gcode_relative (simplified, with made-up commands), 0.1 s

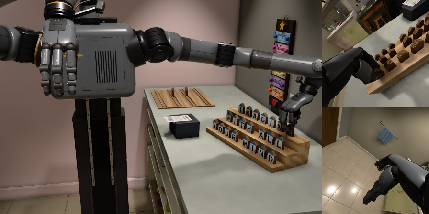R 505 -19 1240, 0 0 -100, 100 0 0, 96, tips 17 -13 122, 29 106 123, 6 107 125, -18 107 121. L 128 720 952, -2 6 -100, -24 97 6, 10, tips 17 -32 124, 25 -59 125, 6 -58 125, -14 -43 57. Base. Camera 1205 84 1400, -94 13 -30, 14 99 -1

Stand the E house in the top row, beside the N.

T2 G91 G1 X0.0 Y0.0 Z0.0 A0.0 B0.0 C0.0 S11.9
T2 M100 (thumb) 0.0 2.3 0.5
T2 M100 (index) 0.1 -2.0 0.3
T2 M100 (middle) 0.0 -2.0 0.3
